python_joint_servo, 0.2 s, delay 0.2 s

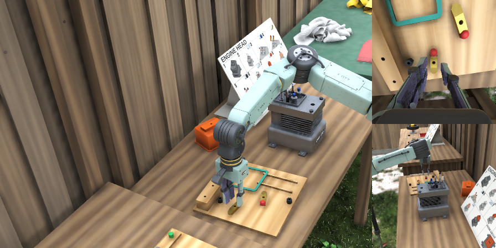R joints -11 107 -97 101 -74 80 2, 469 449 59, 0 0 -100, -95 -30 0, 28. Torso joints 619. Base. Camera -440 1065 1088, 73 -39 -56, -53 -84 -11
arm.servo_j([-0.197, 1.868, -1.700, 1.761, -1.297, 1.393, 0.038])
arm.gripper.move(0.028)
torso.move(0.619)
base.move(0.000, 0.000, 0.000)

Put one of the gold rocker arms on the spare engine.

arm.servo_j([-0.203, 1.840, -1.732, 1.766, -1.331, 1.365, 0.037])
